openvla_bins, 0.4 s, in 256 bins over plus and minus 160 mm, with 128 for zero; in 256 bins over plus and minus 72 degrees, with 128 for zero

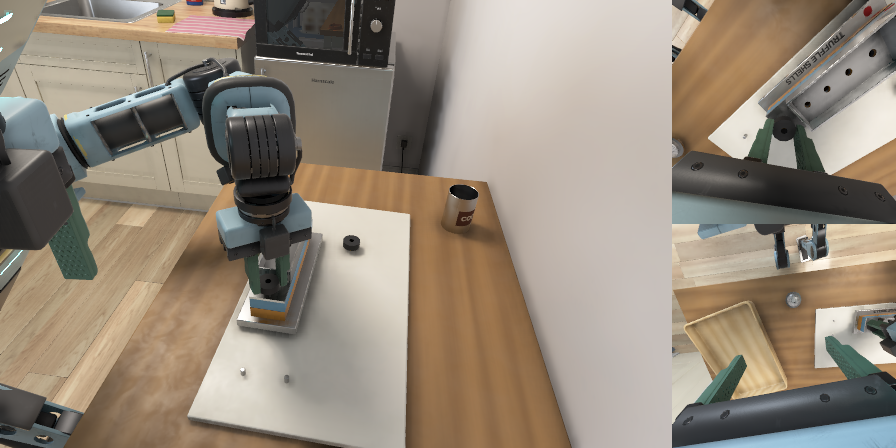R -180 63 251, -5 80 60, 0 -60 80, 110. L -96 79 610, -5 80 60, 89 -24 39, 29. Base. Camera 529, 5 -80 -60

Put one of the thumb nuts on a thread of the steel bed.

128 128 128 128 128 128 255 128 128 128 125 177 165 44 128 128 128
